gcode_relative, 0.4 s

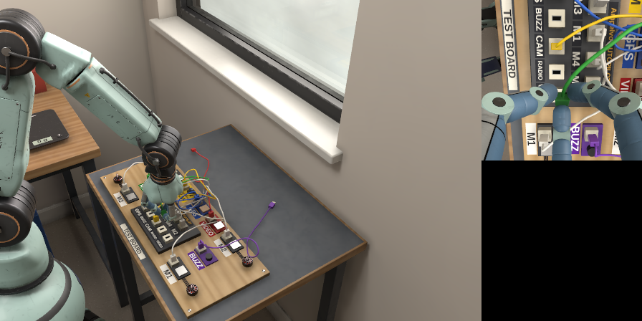R 263 -167 111, 10 22 -97, 64 -76 -10, 13, tips 0 -13 147, 13 7 147, -13 8 145. Base. Camera -310 -828 934, 64 46 -61, 59 -81 0

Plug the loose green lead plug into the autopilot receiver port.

G91 G1 X-11.8 Y1.2 Z-5.2 A0.0 B0.0 C0.0 S0.0
M100 (thumb) 1.0 -0.2 -0.8
M100 (middle) -1.6 -0.2 0.9
